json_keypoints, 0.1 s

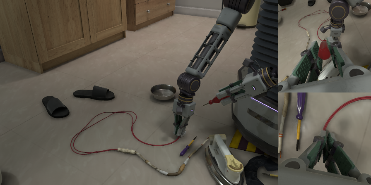R 491 -242 37, 19 6 -98, 32 -95 0, 5. L 437 -64 289, 38 -66 -64, -86 -50 0, 23. Camera 1084 489 756, -41 -77 -49, -88 48 -2
{"right": {"points": [468.9, -249.4, 154.7, 487.4, -230.3, 37.0, 495.4, -254.2, 37.1]}, "left": {"points": [391.1, 15.0, 366.5, 418.7, -75.1, 289.2, 455.7, -53.6, 289.2]}}

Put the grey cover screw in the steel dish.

{"right": {"points": [469.4, -249.3, 154.7, 488.9, -232.5, 37.0, 495.2, -251.6, 37.1]}, "left": {"points": [391.1, 14.9, 366.7, 428.6, -69.4, 289.4, 445.9, -59.4, 289.4]}}
